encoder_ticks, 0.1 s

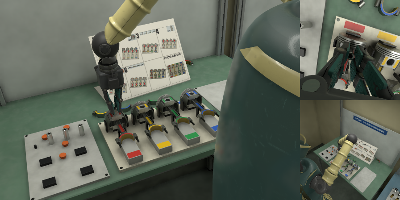R joints 124 5 36 99 -50 -44 71, 723 33 102, 0 -1 -100, -21 -98 1, 13. Torso joints 740. Base. Camera -108 410 675, 72 -46 -52, -56 -82 -5
3462,2107,2453,3179,1481,1551,2853,13,740,0,0,2048

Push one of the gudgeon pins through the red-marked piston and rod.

3457,2104,2450,3176,1481,1553,2853,0,740,0,0,2048
